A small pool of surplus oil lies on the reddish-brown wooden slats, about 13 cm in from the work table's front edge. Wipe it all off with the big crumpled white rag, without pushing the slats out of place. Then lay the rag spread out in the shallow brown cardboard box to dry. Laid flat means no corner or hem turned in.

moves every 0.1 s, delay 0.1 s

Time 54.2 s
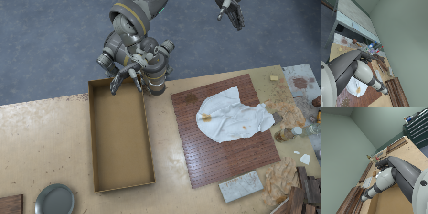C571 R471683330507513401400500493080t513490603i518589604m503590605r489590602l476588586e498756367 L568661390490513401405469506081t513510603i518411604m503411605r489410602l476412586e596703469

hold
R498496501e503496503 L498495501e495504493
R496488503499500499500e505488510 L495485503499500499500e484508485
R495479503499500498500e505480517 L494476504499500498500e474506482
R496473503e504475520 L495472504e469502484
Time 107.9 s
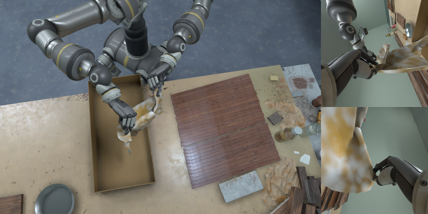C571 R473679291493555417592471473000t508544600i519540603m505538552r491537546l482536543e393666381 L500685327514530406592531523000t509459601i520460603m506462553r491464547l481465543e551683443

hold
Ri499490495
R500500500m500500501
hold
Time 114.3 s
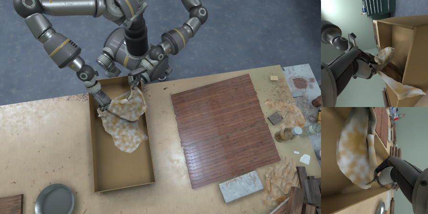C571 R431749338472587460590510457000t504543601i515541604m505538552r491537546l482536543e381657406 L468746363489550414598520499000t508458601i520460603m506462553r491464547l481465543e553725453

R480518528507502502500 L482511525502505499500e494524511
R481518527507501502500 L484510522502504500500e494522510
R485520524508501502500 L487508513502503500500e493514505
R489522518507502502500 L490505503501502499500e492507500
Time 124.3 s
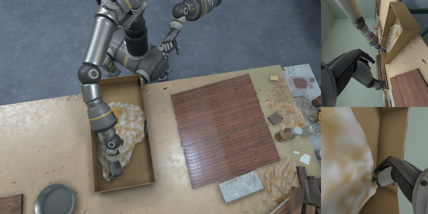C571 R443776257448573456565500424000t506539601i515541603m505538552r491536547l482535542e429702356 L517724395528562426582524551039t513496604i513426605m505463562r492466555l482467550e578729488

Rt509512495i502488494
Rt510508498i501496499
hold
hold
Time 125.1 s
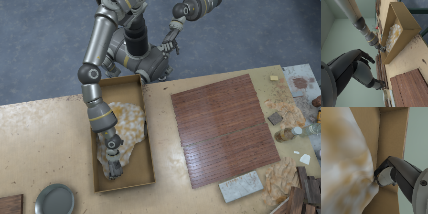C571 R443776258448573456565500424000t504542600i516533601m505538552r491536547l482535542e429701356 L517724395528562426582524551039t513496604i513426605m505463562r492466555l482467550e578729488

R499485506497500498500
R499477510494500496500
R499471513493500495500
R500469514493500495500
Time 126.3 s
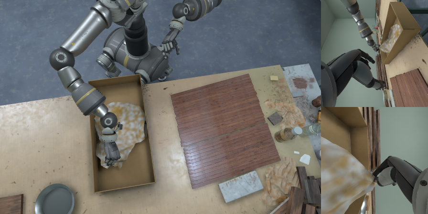C571 R446749270457569442562476425000t504542600i516533601m505538552r491536547l482535542e403692368 L517724395528562426582524551039t513496604i513426605m505463562r492466555l482467550e578729488

hold
hold
hold
hold
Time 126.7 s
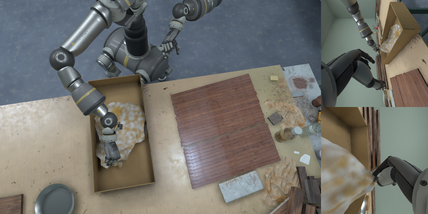C571 R445749270457569442562476425000t504542600i516533601m505538552r491536547l482535542e403692368 L517724395528562426582524551039t513496604i513426605m505463562r492466555l482467550e578729488

hold
hold
hold
hold
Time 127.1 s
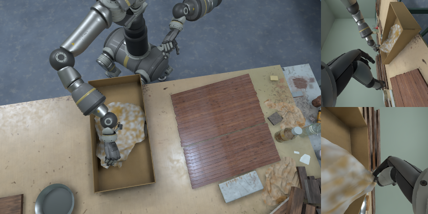C571 R445749270457569442562476425000t504542600i516533601m505538552r491536547l482535542e403692368 L517724395528562426582524551039t513496604i513426605m505463562r492466555l482467550e578729488

hold
hold
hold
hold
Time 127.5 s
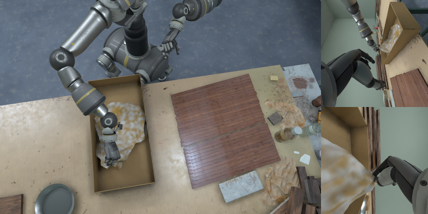C571 R445749270457569442562476425000t504542600i516533601m505538552r491536547l482535542e403692368 L517724395528562426582524551039t513496604i513426605m505463562r492466555l482467550e578729488

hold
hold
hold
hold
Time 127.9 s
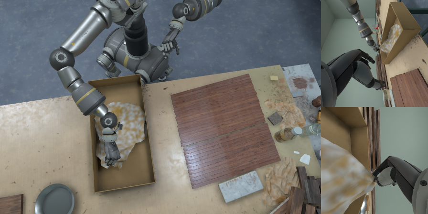C571 R445749270457569442562476425000t504542600i516533601m505538552r491536547l482535542e403692368 L517724395528562426582524551039t513496604i513426605m505463562r492466555l482467550e578729488

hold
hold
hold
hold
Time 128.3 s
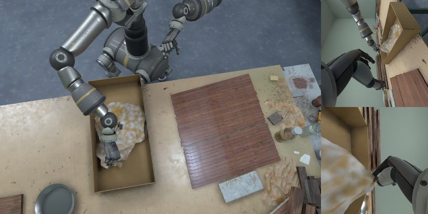C571 R445749270457569442562476425000t504542600i516533601m505538552r491536547l482535542e403692368 L517724395528562426582524551039t513496604i513426605m505463562r492466555l482467550e578729488

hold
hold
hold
R506504501500498500500
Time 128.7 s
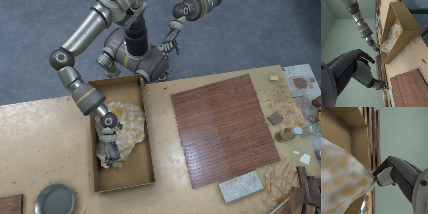C571 R445749270457569442562476425000t504542600i516533601m505538552r491536547l482535542e403692368 L517724395528562426582524551039t513496604i513426605m505463562r492466555l482467550e578729488

R512507503499495500500
R519510504499493500500
R522513504500492499500
R515516498500493499500
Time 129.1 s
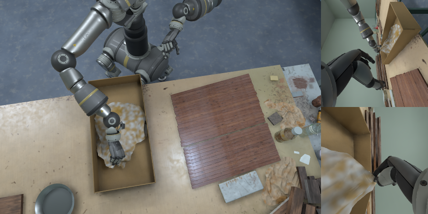C571 R453753271463569437569475432000t504542600i516533601m505538552r491536547l482535542e405693366 L517724395528562426582524551039t513496604i513426605m505463562r492466555l482467550e578729488

R504517490500495499500
R494517485501498500500
R488516483
R486515483501501500500
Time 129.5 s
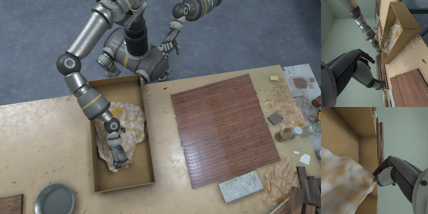C571 R452761265466569436572475435000t504542600i516533601m505538552r491536547l482535542e411695363 L517724395528562426582524551039t513496604i513426605m505463562r492466555l482467550e578729488

R485516485502501500500
R485516490502502501500
R486517496502502502500
R487518500503502502500
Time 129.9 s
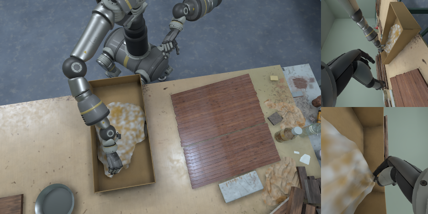C571 R445768261463571439570478432000t504542600i516533601m505538552r491536547l482535542e415698361 L517724395528562426582524551039t513496604i513426605m505463562r492466555l482467550e578729488

R487518501503503502500
R490514501502502501500
R493509501502501501500
R496504500
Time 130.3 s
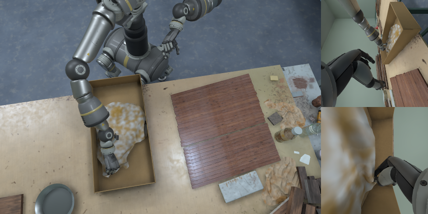C571 R440774262460572443569482430000t504542600i516533601m505538552r491536547l482535542e417700360 L517724395528562426582524551039t513496604i513426605m505463562r492466555l482467550e578729488

hold
hold
hold
hold
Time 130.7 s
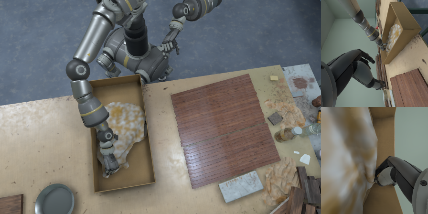C571 R440775262460572444569483429000t504542600i516533601m505538552r491536547l482535542e417700360 L517724395528562426582524551039t513496604i513426605m505463562r492466555l482467550e578729488

hold
R500502500501500501500t509505499i500500499m500500501r500500501l500500501e504497498
R500503499503500503500t507490503i498515504m500498503r500500503l501499503
R502502498503500503500t508472504i497532505m500498506r500498507l501498506
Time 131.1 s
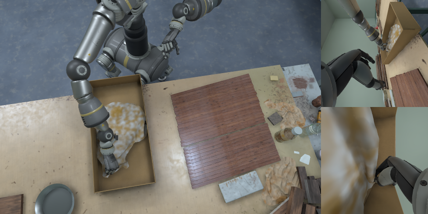C571 R440775261459573445569486429000t504542600i516534600m505537553r491536548l482535543e419699360 L517724395528562427582524551039t513496604i513426605m505463562r492466555l482467550e578729488

R502502498503500503500t507468505i497533506m500499509r500499504l501498506
R501500497502500503500t510467502i498535502
R502500498502500502500t503485500i499514500r500500502l500499502
R502499498t501495499i500505499l500500501
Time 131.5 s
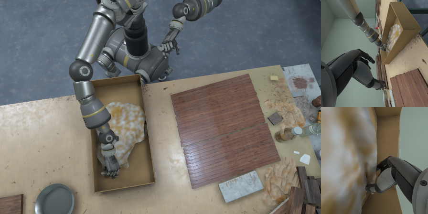C571 R441776261456573448569491429035t513507605i513573605m505536562r492535553l482533549e421699359 L517724395528562426582524551039t513496604i513426605m505463562r492466555l482467550e578729488

R501497498m500500501
R501491500499501500500r500500501
R501483502498501500500
R501474504497501499500
